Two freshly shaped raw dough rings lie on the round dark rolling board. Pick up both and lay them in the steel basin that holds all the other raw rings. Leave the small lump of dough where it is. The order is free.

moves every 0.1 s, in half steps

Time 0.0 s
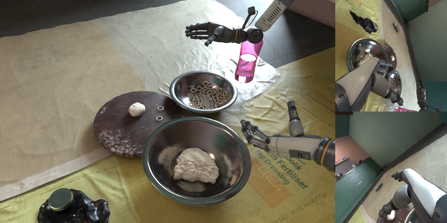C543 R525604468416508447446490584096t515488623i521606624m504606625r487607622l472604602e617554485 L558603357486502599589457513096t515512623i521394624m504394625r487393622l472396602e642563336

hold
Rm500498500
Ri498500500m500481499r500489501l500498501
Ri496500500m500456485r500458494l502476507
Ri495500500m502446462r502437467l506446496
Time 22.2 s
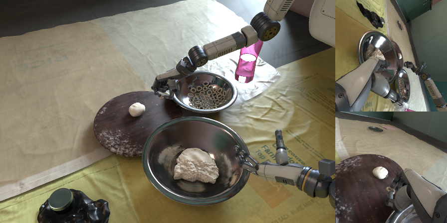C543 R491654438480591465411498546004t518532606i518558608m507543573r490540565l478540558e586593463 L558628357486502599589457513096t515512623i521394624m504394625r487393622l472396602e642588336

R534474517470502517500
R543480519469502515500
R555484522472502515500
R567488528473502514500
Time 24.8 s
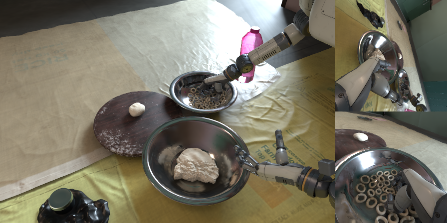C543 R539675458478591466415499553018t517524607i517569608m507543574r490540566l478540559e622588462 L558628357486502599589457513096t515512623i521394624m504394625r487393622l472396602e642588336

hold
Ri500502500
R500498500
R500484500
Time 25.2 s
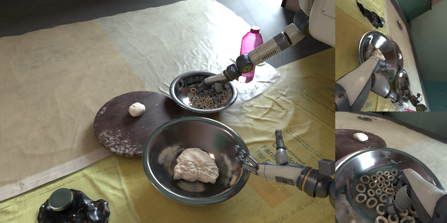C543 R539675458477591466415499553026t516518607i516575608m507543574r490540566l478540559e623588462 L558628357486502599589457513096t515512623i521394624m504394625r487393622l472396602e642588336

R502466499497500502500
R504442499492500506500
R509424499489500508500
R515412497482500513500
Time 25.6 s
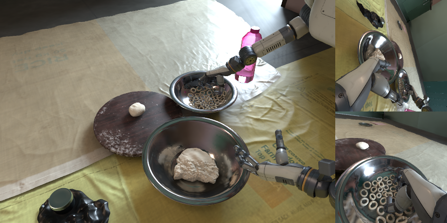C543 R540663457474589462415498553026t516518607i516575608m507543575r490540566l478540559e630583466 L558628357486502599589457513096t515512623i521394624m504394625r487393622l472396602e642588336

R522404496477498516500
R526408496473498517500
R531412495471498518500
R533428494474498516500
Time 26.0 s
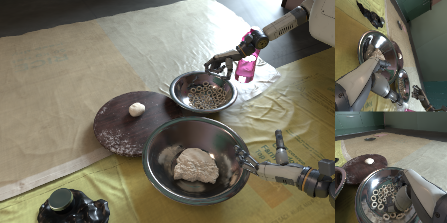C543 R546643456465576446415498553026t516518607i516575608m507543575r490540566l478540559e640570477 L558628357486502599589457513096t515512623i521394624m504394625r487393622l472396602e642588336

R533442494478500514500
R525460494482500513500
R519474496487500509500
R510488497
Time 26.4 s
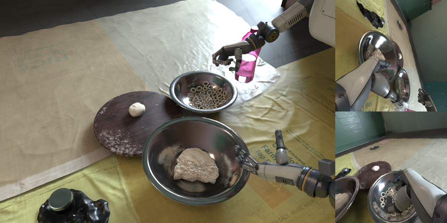C543 R551634454459566437415498553026t516518607i516575608m507543575r490540566l478540559e644561482 L558628357486502599589457513096t515512623i521394624m504394625r487393622l472396602e642588336

R503496500
hold
hold
hold
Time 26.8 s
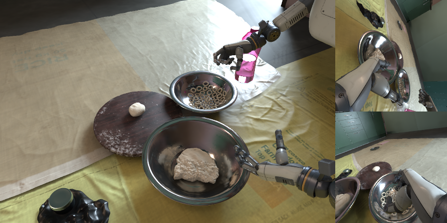C543 R552632454458565436415498553026t516518607i516575608m507543575r490540566l478540559e644561482 L558628357486502599589457513096t515512623i521394624m504394625r487393622l472396602e642588336

hold
hold
hold
hold
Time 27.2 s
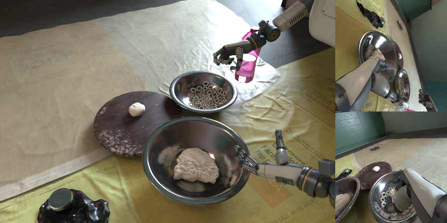C543 R552632454458565436415498553026t516518607i516575608m507543575r490540566l478540559e644561482 L558628357486502599589457513096t515512623i521394624m504394625r487393622l472396602e642588336

hold
hold
hold
hold
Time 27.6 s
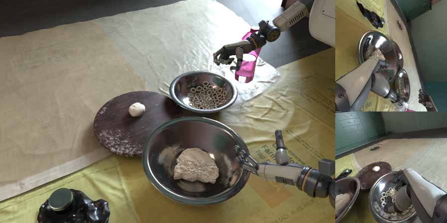C543 R552632454458565436415498553026t516518607i516575608m507543575r490540566l478540559e644561482 L558628357486502599589457513096t515512623i521394624m504394625r487393622l472396602e642588336

done
